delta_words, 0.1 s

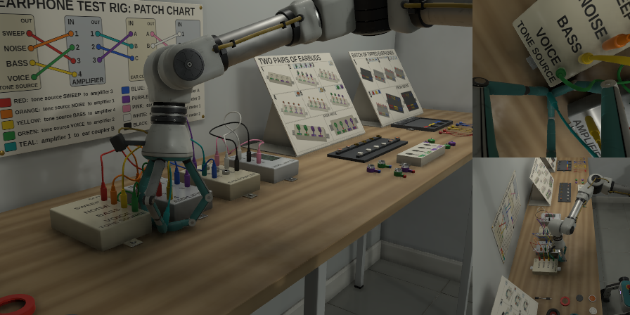R -121 339 742, -4 98 -18, 19 19 96, 4, tips 0 -12 165, 5 4 165, -6 3 165. Base. Camera 318, 0 25 97, 100 0 0

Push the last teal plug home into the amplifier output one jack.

R right 7 up 5 near 4 tipaway 0 close 4t500507497i493495496m507496496 B500500500
